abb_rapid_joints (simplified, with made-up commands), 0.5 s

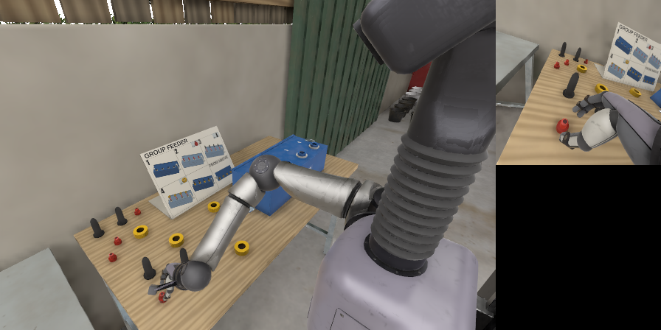R joints 94 1 50 93 40 62 -21, 509 116 59, 22 39 -89, 87 -49 0, 39, tips 13 14 105, 20 65 106, 5 65 105, -8 34 55. Torso joints 805. Base. Camera 54 273 713, 57 -65 -50, -75 -66 0
MoveAbsJ [93.6,0.6,50.4,92.7,39.9,62.2,-20.9], v10, fine, tool0;
g_MoveTo 38.6;
Set_thumb [12.9,13.9,104.7];
Set_index [19.5,65.0,105.6];
Set_middle [5.2,65.2,105.4];
Set_ring [-8.5,33.6,55.4];
Set_torso [804.6];
Set_base [0.0,0.0,0.0];

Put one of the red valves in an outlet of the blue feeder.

MoveAbsJ [92.8,0.3,50.0,92.1,39.4,62.1,-20.5], v20, fine, tool0;
g_MoveTo 39.0;
Set_thumb [13.0,13.6,104.7];
Set_index [19.5,65.2,105.7];
Set_middle [5.1,65.4,105.4];
Set_ring [-8.5,33.4,55.9];
Set_base [0.0,-0.1,0.0];
